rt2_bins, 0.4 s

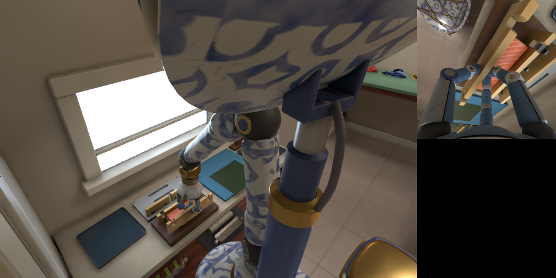R 397 11 87, 9 1 -100, 99 10 9, 6, tips 0 -20 146, 5 3 146, -6 3 146. Base. Camera -149 341 798, 67 -52 -54, -62 -78 -1

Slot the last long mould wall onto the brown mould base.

0 131 128 124 128 121 130 252 128 128 128 128 128 128 128 128 128 128 128 128
